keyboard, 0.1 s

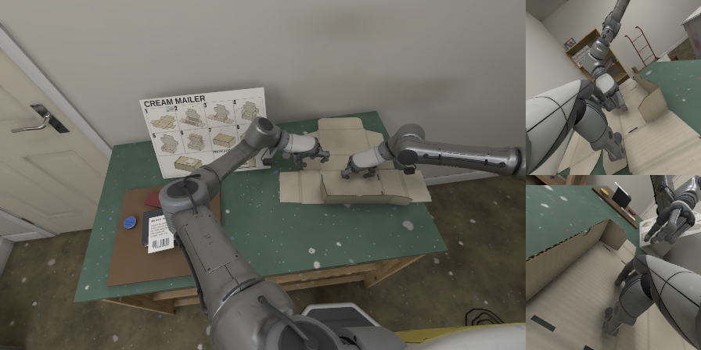R 292 816 497, -1 100 6, -100 -1 0, 30, tips 14 19 122, 16 83 123, 6 47 80, -11 44 72. L 131 735 509, 37 93 -1, -93 37 3, 30, tips 14 -19 122, 16 -82 123, 7 -47 80, -11 -43 71. Base. Camera 823, -5 84 54, 100 6 0

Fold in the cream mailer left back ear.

R> z2 L> a2 f13 w12 j2
